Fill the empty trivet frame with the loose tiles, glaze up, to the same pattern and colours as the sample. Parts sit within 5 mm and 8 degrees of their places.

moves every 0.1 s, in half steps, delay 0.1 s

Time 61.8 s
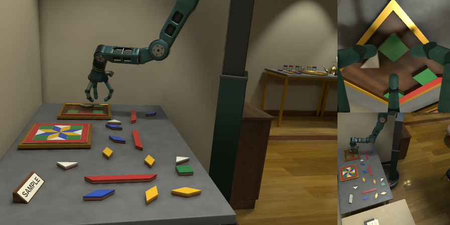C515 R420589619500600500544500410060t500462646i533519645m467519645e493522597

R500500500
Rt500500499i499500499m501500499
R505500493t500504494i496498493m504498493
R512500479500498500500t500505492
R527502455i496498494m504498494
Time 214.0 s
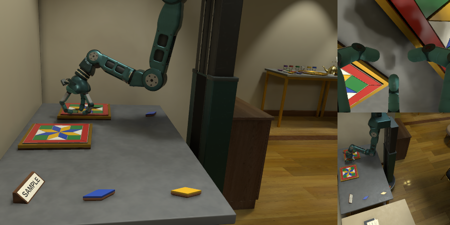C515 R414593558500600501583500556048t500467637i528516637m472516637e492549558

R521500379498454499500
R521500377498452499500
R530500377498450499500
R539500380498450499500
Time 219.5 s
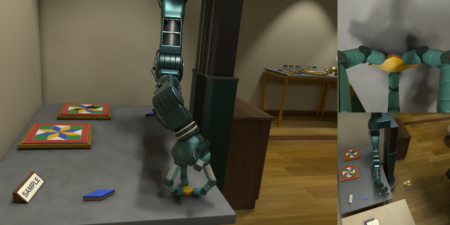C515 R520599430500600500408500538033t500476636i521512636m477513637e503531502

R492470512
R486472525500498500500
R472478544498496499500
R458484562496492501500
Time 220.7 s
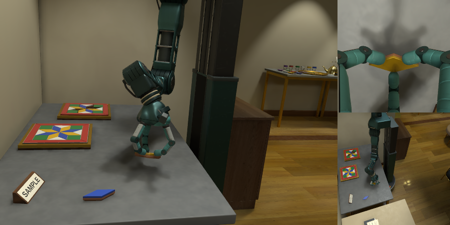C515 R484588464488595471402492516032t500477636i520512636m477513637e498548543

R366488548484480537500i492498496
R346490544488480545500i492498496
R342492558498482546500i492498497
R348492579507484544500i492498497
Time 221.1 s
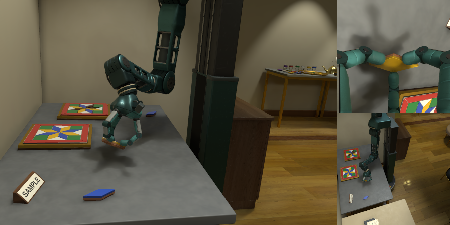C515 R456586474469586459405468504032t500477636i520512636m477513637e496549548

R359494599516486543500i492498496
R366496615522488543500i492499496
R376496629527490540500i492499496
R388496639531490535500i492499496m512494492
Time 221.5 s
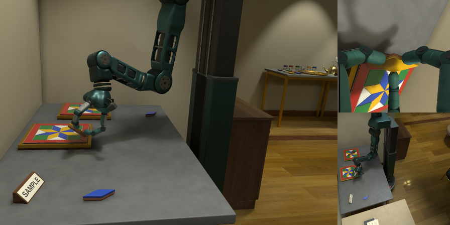C515 R425584497448578464420441489032t500477636i520512636m477513637e494549550

R407498653537492528500i492499496
R428500666542492519500i492499496
R454500674547492510500i492499496
R474502678548492500500i492499496
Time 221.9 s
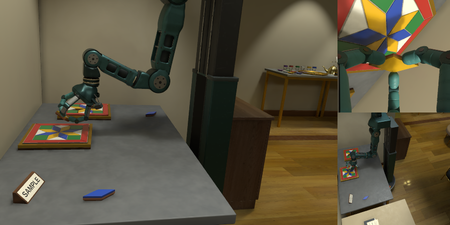C515 R407584532437575480433435466032t500477636i520512636m477513637e492549554

R492504675546492493500i492499496
R499504671543490488500i492499496
R491506656539488483500t500503499i492499496
R483506641532490478500i492499496
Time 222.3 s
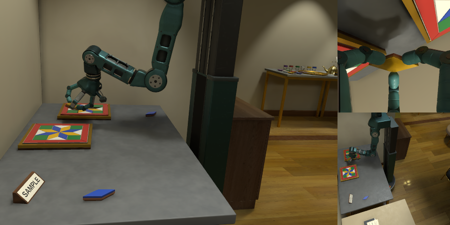C515 R406585570443582500433454442032t500477636i520512636m477513637e489548557

R490508627524490470500i492500497
R499512617516488461500i493500497
R507516605509488457500i493500497
R513518594503488457500i493500497
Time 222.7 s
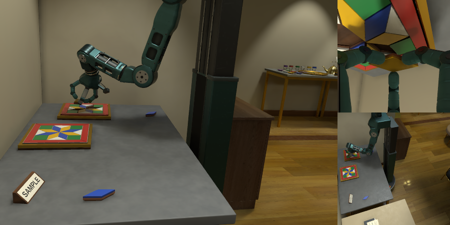C515 R406588597464593508431480430032t500476636i520511636m477513637e474544565

R516520578498488460500i493500497
R517520560493490462500i493500497
R518518535492494470500i493500497m512493492
R517512518494498479500i493501497
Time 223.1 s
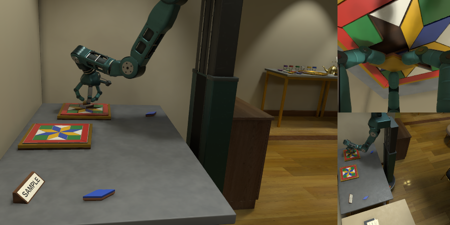C515 R410593612493600502434497425032t500476636i520511636m477513637e463538573

R511506505497500489500i493501497
Ri493501497
R500498500502500501500i493501497
Ri493501497m512493491
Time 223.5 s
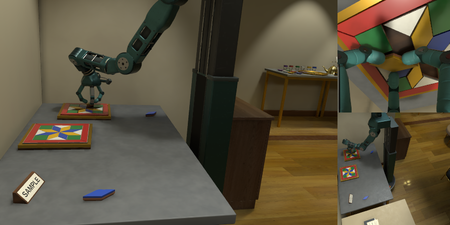C515 R413594614500600500434500425032t500476636i520511636m477513637e461537574

Ri493501497
R499502497500496500500i493501497
R499506497500494500500i493501498
R501510498i493501498
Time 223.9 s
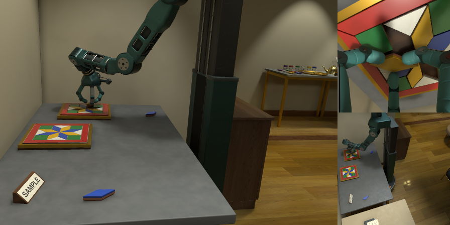C515 R413595613500600500436500423032t500476636i520511636m477513636e462537574

R500514500i493501498
R498514499i493501497m512493492
R497512501i493501497
Ri493501497
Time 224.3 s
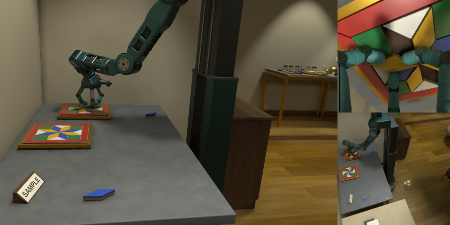C515 R412598613500600500436500423032t500476637i520511636m477513636e462537574

R500502500i493501497
Ri493501497
R500500500500498500500i493501497
Ri493501497
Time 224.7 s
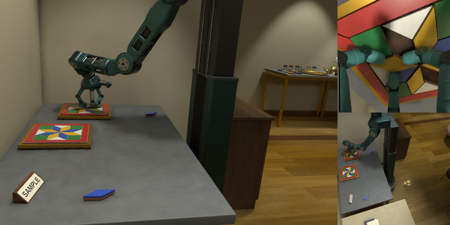C515 R412598614500600500437500423032t500476637i520511636m477513636e462537574

Ri493501497
Rt500503499i495500498m509495495
Rt500501499i498500499m503498498
Rt500499500i501500500m499500500
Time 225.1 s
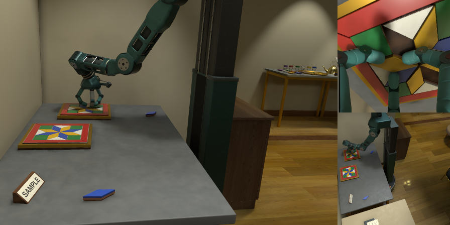C515 R412598614500600500437500422032t500476637i520511636m477513636e462537574

Rt500498500i501501500m499501500
Rt500497500i502501500m498501500
Rt500494500i506504500m495503501
Rm497502500
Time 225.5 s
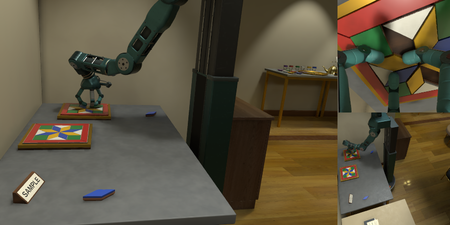C515 R412598614500600500437500422036t500473637i521512636m475514636e462537574

hold
hold
hold
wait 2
R501484498t500498500i502501500m499501500
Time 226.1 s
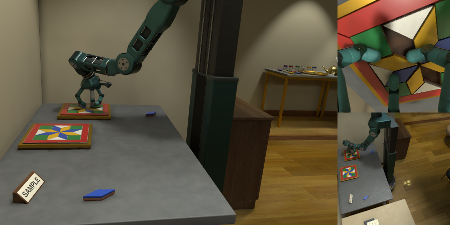C515 R412598614500600500437500422045t500469637i526515637m473516636e462537574

R503472499
R513476500
R528486498500498500500
R553492498500496500500
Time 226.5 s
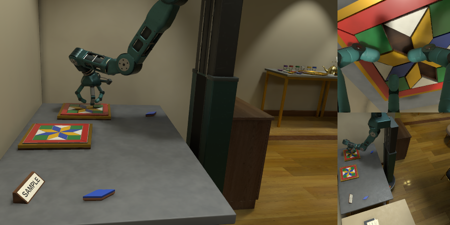C515 R415593613500600500438500422048t500467637i528516637m472516636e465539573

R576496498500494500500
R597498497500492500500
R610500496500490500500
R612500497500486500500
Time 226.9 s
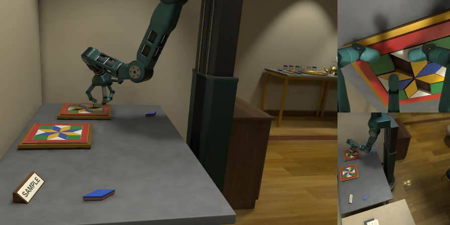C515 R432593613500600500442500419048t500467637i528516637m472516636e483546567

R608500504500484500500
R581500536501478498500
R558502564501474498500
R563502555501474498500
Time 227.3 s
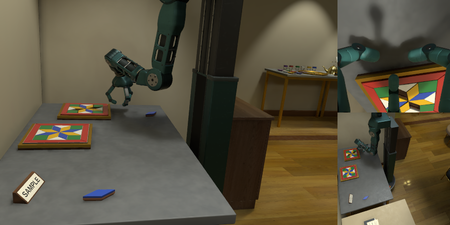C515 R453593618499600500454500411048t500467637i528516637m472516636e496549562

R582502527501474498500
R596506494500474500500
R602510469502474501500
R591518455503478499500
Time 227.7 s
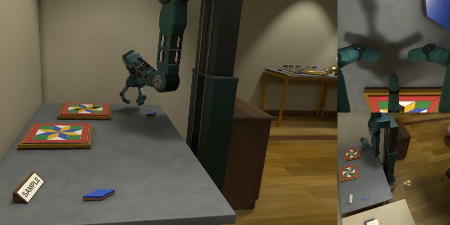C515 R471594621499600499473499404048t500467637i528516637m472516636e507549550

R572522455501480498500
R548522467500486500500
R527516479500492500500
R512508489
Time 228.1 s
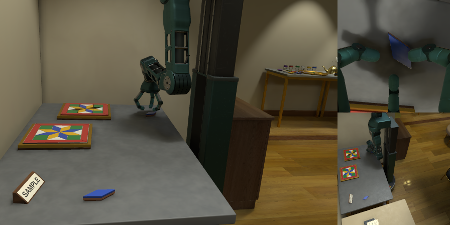C515 R486598612499600500486500401048t500467637i528516637m472516636e513547536

hold
hold
hold
R500512500t500505500i495497500m505497500
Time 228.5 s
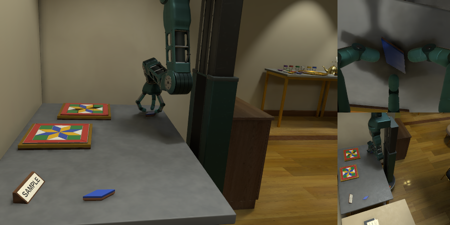C515 R486599612500600500486500401048t500467637i528516637m472516636e514547536

R502520501500498500500t500511500i490494500m509495500
R502516501t500501499i498499499m502499499
Rt500501500i499499500m501500500
Rt500500499i498499499m502499499
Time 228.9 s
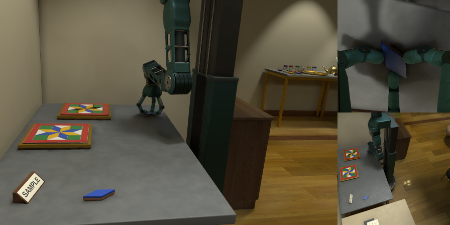C515 R487602612500600500487500401038t500473636i523513636m476514636e514547536

Rt500505499i493496498m506496498
Rt500507497i491495495m509495496
Rt500505498i492495496
Rt500504498i493496497m506497497
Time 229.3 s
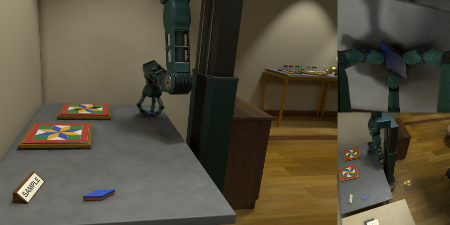C515 R486601612500600500487500401034t500475636i522513636m478513636e514547536

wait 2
R500496500
R500488500
R500478500
R497472501i492496496
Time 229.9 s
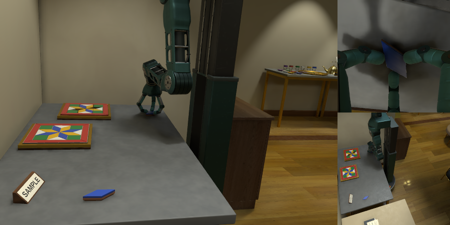C515 R487598612500600500487500401033t500476636i522513637m479512636e514547536

R489470507500502500500
R476472516500504500500
R454480528500508500500i492495495m506497497
R431488535500512500500
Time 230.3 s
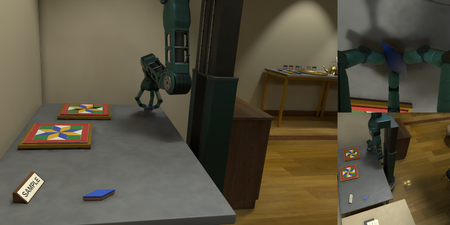C515 R479593616500600500483500402033t500476636i522513637m479512636e512548542

R410494535500514500500i491495495m506497497
R392498530500514500500m506497497
R387500513500514500500m506497497
R392500492500516500500i491495494m507497496
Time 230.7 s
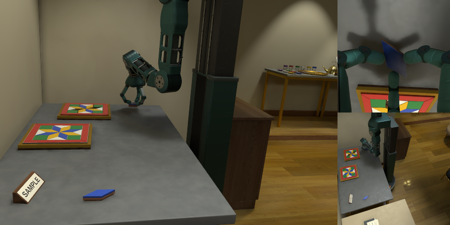C515 R459593621500600500473500404033t500476636i522513637m479512636e500550559

R411498458500516500500t500504498i490494494m508497496
R425498433499516502500i489494493m509496495
R413502450499514502500m509497495
R397504481497510501500m509497496
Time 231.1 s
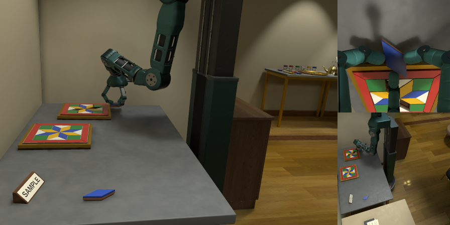C515 R439593611500600501462501408033t500476636i522513637m479512636e489548564

R396506497497508501500m509497496
R410508501m509497495
R437506499500502500500i489494493m509497495
R465502498500502500500i489494493m509497495
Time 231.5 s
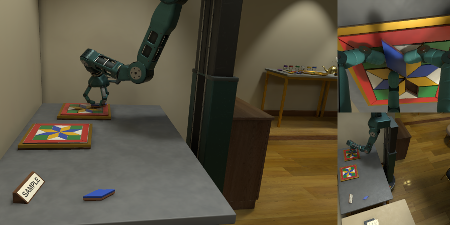C515 R420594611501600500458500409033t500476636i522513637m479512636e473543569

R486500498i489494493m509497495
R496500499499500502500i489494493m509497495
Ri489494493m509497495
R501500503i489494493m509497495
